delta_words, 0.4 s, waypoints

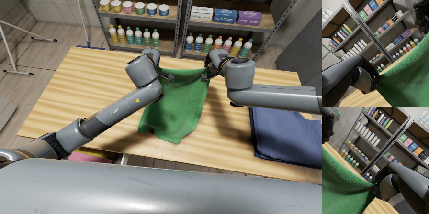R 200 483 442, 1 95 31, -4 -31 95, 1, tips 17 42 121, 25 59 125, 6 59 125, -13 53 121. L -26 489 448, 1 96 29, -12 29 -95, 0, tips 19 -43 120, 25 -61 125, 6 -59 124, -13 -54 121. Base. Head 5 62. Camera 1483, 0 88 47, 100 0 0

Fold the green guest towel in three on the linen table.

R right 2 up 63 away 14 tipaway 6 cw 1 tipright 1 close 1t504521490i499482492m500490496r500499500 L right 2 up 64 away 27 tipaway 6 cw 3 close 1t502481491i499518493m500508496r500499500 B500500500 E499500
